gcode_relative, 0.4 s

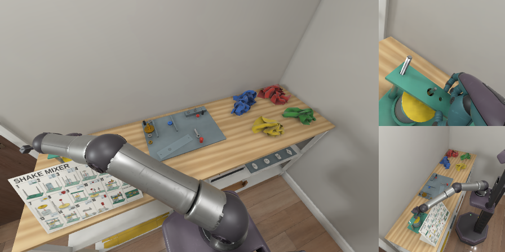R 622 497 161, 0 1 -100, 100 -7 0, 27, tips 17 19 107, 17 76 108, 6 45 62, -10 43 56, -22 42 51. Base. Camera 16 128 833, 61 -25 -75, -37 -93 0

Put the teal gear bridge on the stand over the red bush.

G91 G1 X0.0 Y0.3 Z2.6 A0.0 B0.0 C0.0 S11.3
M100 (thumb) 0.1 -11.7 5.0
M100 (index) -2.0 12.5 5.4
